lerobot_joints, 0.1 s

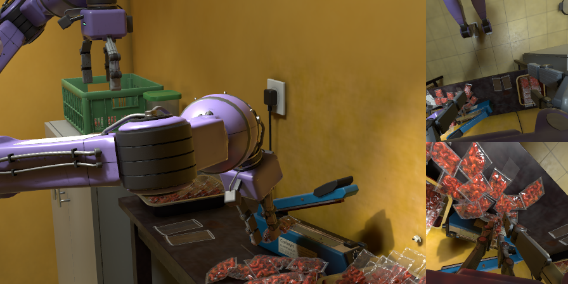R joints 121 79 -82 104 86 -64 32, 698 -166 112, 36 16 -92, -40 92 0, 15. L joints 160 80 -81 111 -53 107 -110, 467 140 374, 0 0 -100, 0 100 0, 128. Torso joints 260. Camera 131 -1220 586, 38 89 -24, 92 -40 -2
{"right_j1.pos": 121.2, "right_j2.pos": 79.2, "right_j3.pos": -81.6, "right_j4.pos": 104.4, "right_j5.pos": 85.7, "right_j6.pos": -64.0, "right_j7.pos": 32.0, "right_grip.pos": 12, "left_j1.pos": 159.7, "left_j2.pos": 80.3, "left_j3.pos": -80.8, "left_j4.pos": 110.9, "left_j5.pos": -52.5, "left_j6.pos": 106.7, "left_j7.pos": -109.9, "left_grip.pos": 100, "t1.pos": 259.8}

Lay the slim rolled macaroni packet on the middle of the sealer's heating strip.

{"right_j1.pos": 121.9, "right_j2.pos": 76.8, "right_j3.pos": -82.9, "right_j4.pos": 100.4, "right_j5.pos": 86.4, "right_j6.pos": -63.2, "right_j7.pos": 30.3, "right_grip.pos": 12, "left_j1.pos": 159.7, "left_j2.pos": 80.3, "left_j3.pos": -80.8, "left_j4.pos": 110.9, "left_j5.pos": -52.5, "left_j6.pos": 106.7, "left_j7.pos": -109.9, "left_grip.pos": 100, "t1.pos": 260.0}
